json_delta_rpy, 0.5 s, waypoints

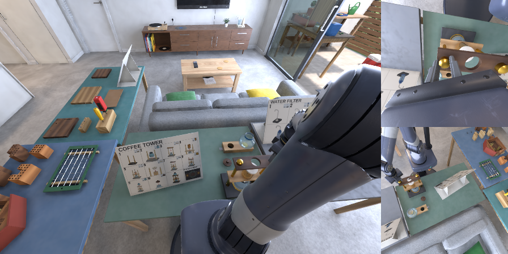R 294 -238 298, 0 0 -100, -42 91 0, 26. Base. Camera 18 146 845, 66 -5 -75, -8 -100 0

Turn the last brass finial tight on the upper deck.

{"arm": {"position": {"x": 1.0, "y": 2.2, "z": -0.3}, "rotation": {"roll": -0.1, "pitch": 0.0, "yaw": -68.4}, "grip": 0.00}, "base": {"forward": -0.1, "left": 0.0, "turn_left": 0.0}}
